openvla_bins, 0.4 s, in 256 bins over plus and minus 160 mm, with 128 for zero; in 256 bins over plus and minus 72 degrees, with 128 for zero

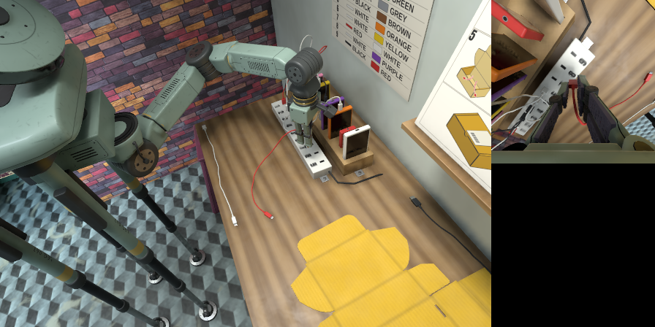R 183 -78 912, 18 62 76, -54 71 -45, 14. Base. Camera 798, -20 -63 -75

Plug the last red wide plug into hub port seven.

142 111 146 141 163 172 12 128 128 128
